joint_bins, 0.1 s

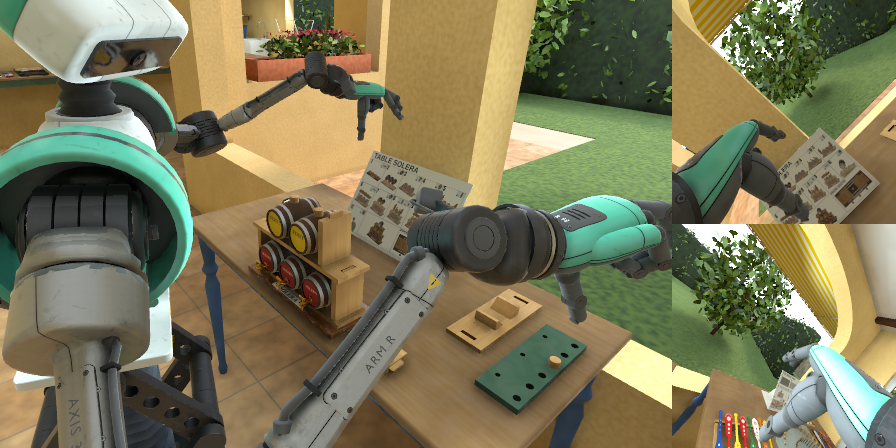R joints -4 62 28 124 41 -49 27, 515 -408 477, 67 -8 -74, 74 -1 67, 96, tips 15 -10 124, 24 103 125, 6 105 126, -10 41 66, -22 39 59. L joints 57 55 -32 106 36 -74 34, 600 319 457, 40 13 -91, -91 -7 -41, 96, tips 15 13 123, 24 -101 126, 6 -106 125, -10 -40 66, -21 -39 60. Torso joints 348. Base. Camera 110 -655 712, 32 84 -44, 94 -35 2

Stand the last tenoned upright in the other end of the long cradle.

127 127 129 128 129 128 127 254 128 128 128 128 128 128 128 128 128 128 128 128 128 128 128 128 121 124 131 125 117 136 255 128 128 128 128 128 128 128 128 128 128 128 128 128 128 128 128 128 128 128
